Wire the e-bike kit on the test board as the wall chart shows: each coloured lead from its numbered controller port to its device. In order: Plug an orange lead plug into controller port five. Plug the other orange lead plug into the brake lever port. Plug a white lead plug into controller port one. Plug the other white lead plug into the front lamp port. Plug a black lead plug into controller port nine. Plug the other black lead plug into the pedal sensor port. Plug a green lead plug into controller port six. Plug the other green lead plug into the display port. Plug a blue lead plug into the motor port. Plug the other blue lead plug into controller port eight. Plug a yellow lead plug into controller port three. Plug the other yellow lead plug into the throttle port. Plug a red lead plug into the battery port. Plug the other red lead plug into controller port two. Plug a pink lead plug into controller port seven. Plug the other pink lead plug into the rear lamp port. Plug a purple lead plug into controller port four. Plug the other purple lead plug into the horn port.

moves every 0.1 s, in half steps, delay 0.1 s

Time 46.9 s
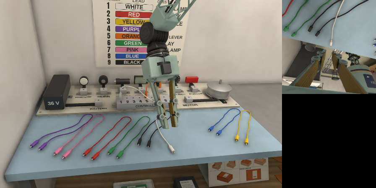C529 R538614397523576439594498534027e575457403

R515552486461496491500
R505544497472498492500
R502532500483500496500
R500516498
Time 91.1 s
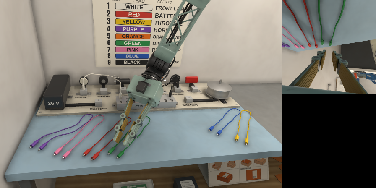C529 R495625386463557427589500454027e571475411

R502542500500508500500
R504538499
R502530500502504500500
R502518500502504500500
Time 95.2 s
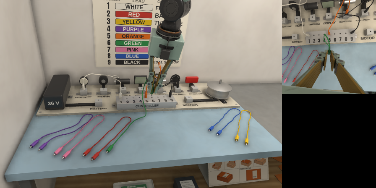C529 R524600446489597521599511501011e591424386

R509504555527494494500
R506506554525494494500
R502512553526494496500
R499516548526494496500
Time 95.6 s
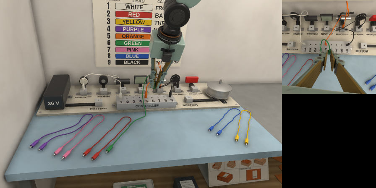C529 R527601457491593535600507507011e589427387

R498520537524494497500
R498524527524494497500
R497528523524494497500
R496538517522494497500
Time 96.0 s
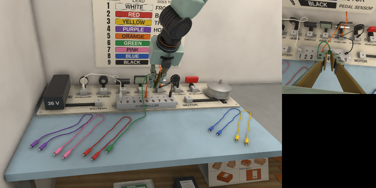C529 R527605464491588546599503512011e585431387

R498550511518496498500
R499550504512496499500
R498536500
R500518500
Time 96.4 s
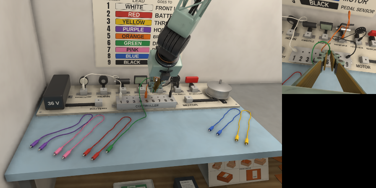C529 R526614466491582556599500516011e577440388

R500508500
hold
hold
hold
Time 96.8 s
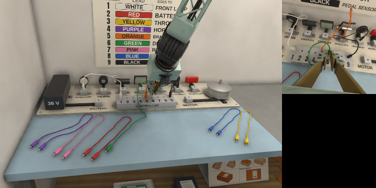C529 R526616466491582557599500516011e577441389

hold
hold
hold
R500506500
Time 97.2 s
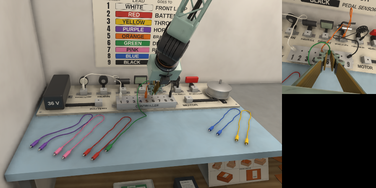C529 R526616466491582557599500516011e577441389

R498510500502500500500
R499514502
R498514500
R500516500
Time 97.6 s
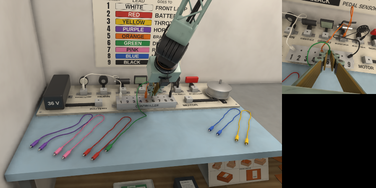C529 R526618466491582557599499516011e576442389

R500518500
R500522500
R500522500
R500522500498500500500
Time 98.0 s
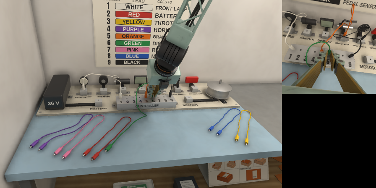C529 R526621466491581558599499516011e574445390

R500514500
R500504500
R500498500
hold
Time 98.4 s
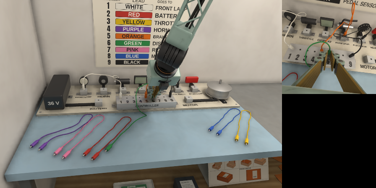C529 R526621466492581557599499516011e574445390

R500498500
hold
hold
R500500500500500500510
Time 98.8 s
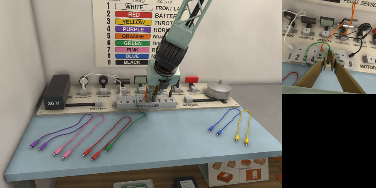C529 R526621466492582557599499516011e575445390

R500500500502500501509
hold
R500500500500500500500
R500500500
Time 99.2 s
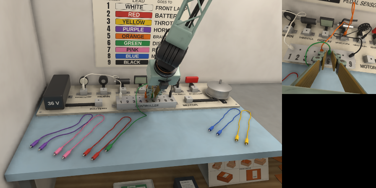C529 R526621466491581558599500516021e574445390

hold
hold
hold
R501490494
R503480485498500500506
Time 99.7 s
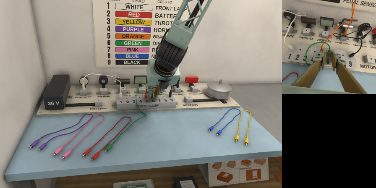C529 R526621466491581557599500516021e575444390

R504462472492502502500
R502454463484506504500
R495460462480508503500
R490472465478508503500
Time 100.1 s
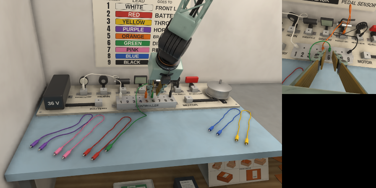C529 R526612459491585551599503512027e579436386

R487484468478506503500
R487486468478506503500
R485490469478506503500
R481494470478508503500
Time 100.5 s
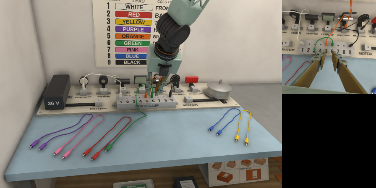C529 R523609453491591539600506507027e582432384

R480496468479508505500
R477496464479506505500
R477500464479506505500
R477500464477506505500
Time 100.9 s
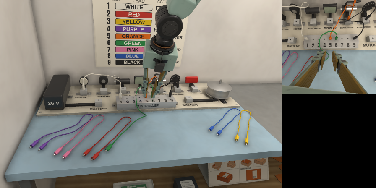C529 R519609446491596528600509501027e583431384

R473500461475506506500
R470502458473508506500
R466502450471510507500
R462504443465510508500
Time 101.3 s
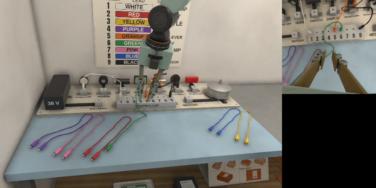C529 R514609439489598514599512494027e583432385

R457504438461510509500
R454504435459512509500
R454504435459512509500
R454502435460512511500
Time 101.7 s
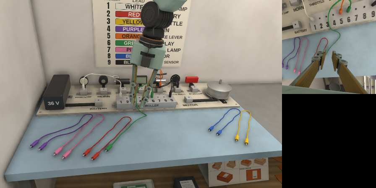C529 R505609425484598489597513481027e581437389

R456504434460512511500
R454504435460512511500
R457504436458512512500
R457506436458514512500
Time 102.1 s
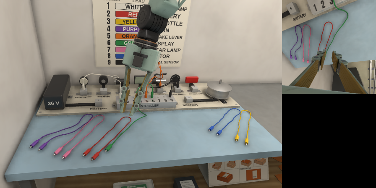C529 R497610413478593470595513471027e579442392

R457508438458514512500
R459512438460512511500
R462518443460512511500
R468528450458514512500
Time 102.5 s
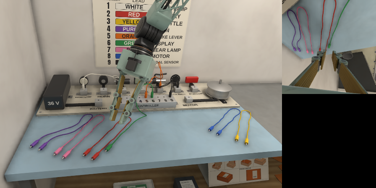C529 R488612400470581450591508460027e575451397

R475536463460514511500
R485546479460514511500
R494546493465512510500
R500538502476510510500
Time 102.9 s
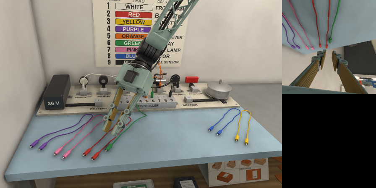C529 R484621393460563433586501450027e570471407

R500524502487506507500
R502510500495502503500
hold
hold
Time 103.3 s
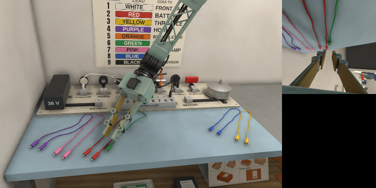C529 R484624394457558430585500448027e570476411

R498520500500498500500
R498538500500496500500
R498550499500492500500
R498546500500492500500
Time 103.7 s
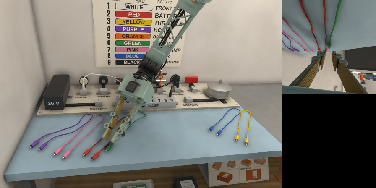C529 R484629394459558429586500450027e569480412

R498536500
R498522500
R500508500500500502500
R500510500500500500474
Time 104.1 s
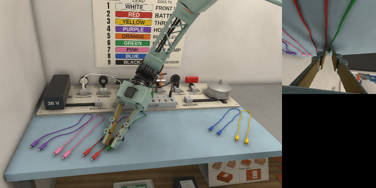C529 R484634394461557428588500453027e567488413

hold
hold
hold
hold
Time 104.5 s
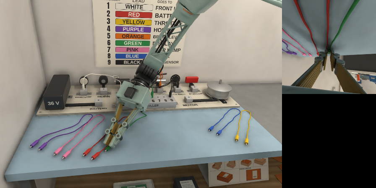C529 R483634394461557427588500453012e567488413

R503506497501500498500
hold
hold
hold
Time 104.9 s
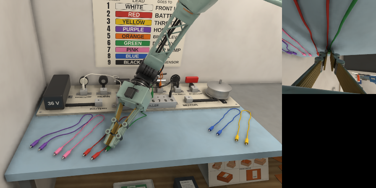C529 R483634394461557428588501453011e567488413

R501494498501500498500
R501476498505498497500
R500446498514496497500
R500420498523492495500
R501404506531490493500
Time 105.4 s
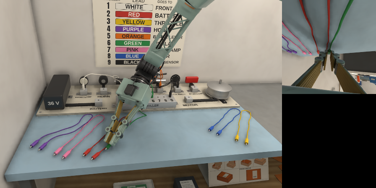C529 R483629394462560430588502453011e568482411

R504400518533488492500
R509404539533488492500
R516414560531488491500
R522432579531488491500
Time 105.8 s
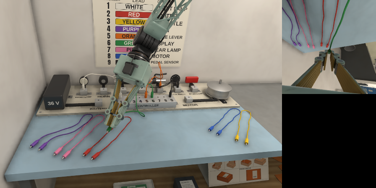C529 R485610397468575442591508460011e573457400

R526448595531488493500
R528456602531488493500
R531460606533490492500
R530462602535490492500
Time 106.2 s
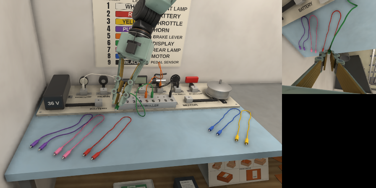C529 R490598415475586456594512469011e580446398

R530462602536490494500
R528462604536490494500
R530464604535490492500
R531468606535490492500
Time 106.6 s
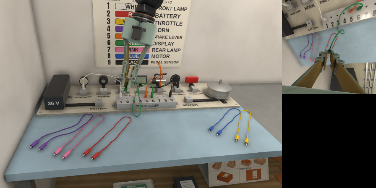C529 R496590436481595474597514479011e585439398

R531472606535492492500
R531482608536492494500
R531490608536490494500
R533498609537490493500
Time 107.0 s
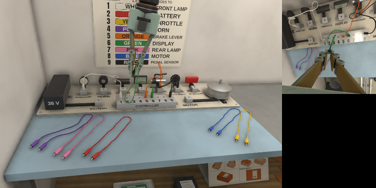C529 R503585460486599496599514490011e590436399

R533502607537492493500
R531512606537492493500
R529520600537492493500
R526540586537490493500
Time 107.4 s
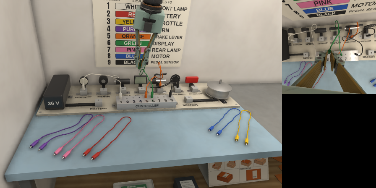C529 R510586481489598517599511500011e591437402

R522554567536490494500
R514562542534492494500
R507558521530494495500
R504554507528494496500
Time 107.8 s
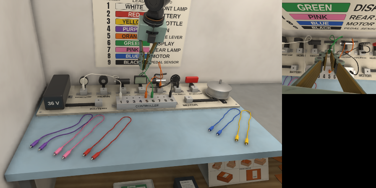C529 R514595493491594534599507507011e589440403

R500552502524494497500
R500548498522494497500
R499544496520494497500
R499552496518494498500
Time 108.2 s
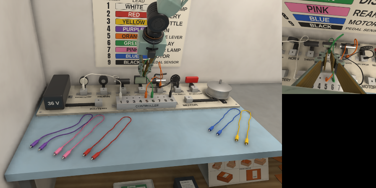C529 R514606494491586550599503513011e582446401

R497560497516496496500
R498552499510498498500
R500538498
R502518500
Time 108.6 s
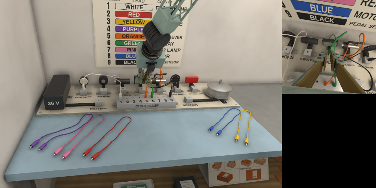C529 R514617494491582557599500516011e577454402

hold
hold
hold
R498508500502500500500
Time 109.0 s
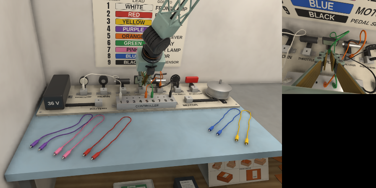C529 R514618494491582557599500516011e576454402

R498512500
R498516500
R500514500
R500516500
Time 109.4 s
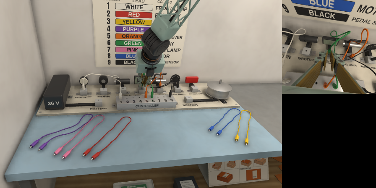C529 R514621494492582557599499516011e575456402

R500518500
R500522500
R500524500
R500522500
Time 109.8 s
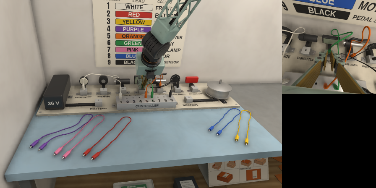C529 R514623494491581558599500516011e574458403

R500516500
R500506500
R500498500
hold
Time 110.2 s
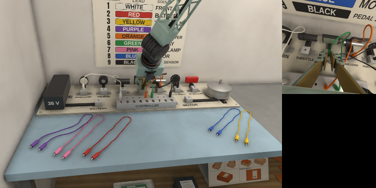C529 R514624494492581558599499515011e574458403

hold
R500500500500500500510
R500500500500500500509
hold
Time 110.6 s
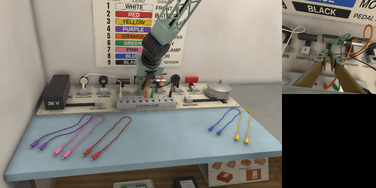C529 R514623494491582557599499516012e575458403

hold
hold
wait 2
R501490494
R503476485498500500506
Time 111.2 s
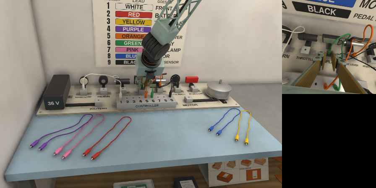C529 R514624494491581557599500516021e575458403

R504450474492504502500
R505434470484508504500
R507434468481512504500
R508444472479512505500
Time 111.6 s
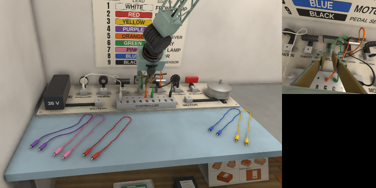C529 R515615489491584554599502513027e578450400

R506452474477512505500
R512450471475512506500
R519446465475512506500
R528446461473512508500
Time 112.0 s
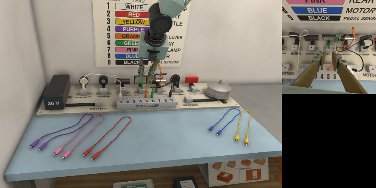C529 R517603482491591541600508503027e587437397

R546454452469514509500
R566464446465516510500
R581478440463518509500
R590492438461518509500
